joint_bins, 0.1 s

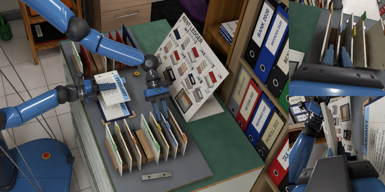R joints -47 -8 86 73 37 21, 493 41 119, 98 21 0, 0 0 -100, 9. L joints -16 44 36 45 -57 109, 698 -102 107, 25 -69 -68, -94 -35 0, 22. Torso joints 803. Base. Camera 552 -1041 1309, 5 66 -75, 100 -2 5

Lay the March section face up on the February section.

127 128 127 127 129 129 0 127 126 130 126 129 131 0 128 128 128 128
